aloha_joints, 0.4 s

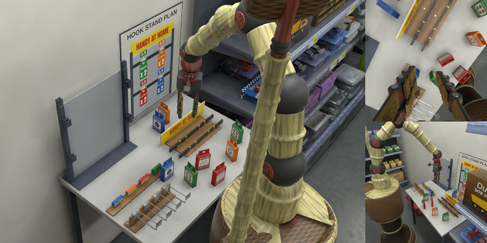R joints 3 14 28 98 0 41 35, 565 -27 285, -1 0 -100, -62 -78 0, 38. Torso joints 301. Camera -554 788 1447, 61 -44 -66, -54 -84 6
[0.054, 0.240, 0.481, 1.709, 0.004, 0.719, 0.612, 0.29, 0.301]

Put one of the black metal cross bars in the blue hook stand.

[0.159, 0.435, 0.527, 1.578, -0.010, 0.596, 0.773, 0.20, 0.301]
